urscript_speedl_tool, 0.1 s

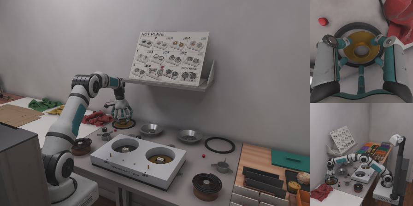R -225 569 1300, 4 100 7, 45 -8 89, 83, tips 0 -49 146, 47 -15 146, 28 40 146, -29 40 146, -46 -15 147. Base. Camera 609, 0 33 94, 100 1 0

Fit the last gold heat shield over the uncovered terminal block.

speedl(in_tool([0.000, 0.000, 0.000, 0.00, 0.00, 0.00]), a=5)
rq_move(121)
set_thumb([0.000, 0.000, 0.000])
set_index([0.000, 0.000, 0.000])
set_middle([0.000, 0.000, 0.000])
set_ring([0.000, 0.000, 0.000])
set_little([0.000, 0.000, 0.000])
set_base([0.000, 0.000, 0.00])
